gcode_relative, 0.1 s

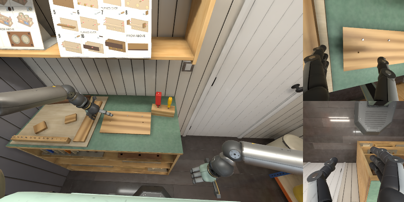R 257 -277 902, -1 0 -100, -9 100 0, 83, tips 0 -51 146, 23 50 147, 0 50 147, -23 50 147. L 597 388 968, 19 -25 -95, -6 -97 24, 126, tips 0 74 146, 23 -75 147, 0 -74 147, -23 -74 147. Base. Head 2 47. Camera 134 4 1641, 68 3 -73, 4 -100 0

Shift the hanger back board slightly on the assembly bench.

T1 G91 G1 X1.9 Y2.1 Z0.5 A0.0 B0.1 C1.0 S82.9
T2 G91 G1 X0.0 Y0.2 Z-6.0
T2 M100 (thumb) 0.0 -4.3 0.4
T2 M100 (index) 0.0 3.6 -0.2
T2 M100 (middle) 0.0 3.4 -1.0
T2 M100 (ring) 0.0 3.4 -0.2
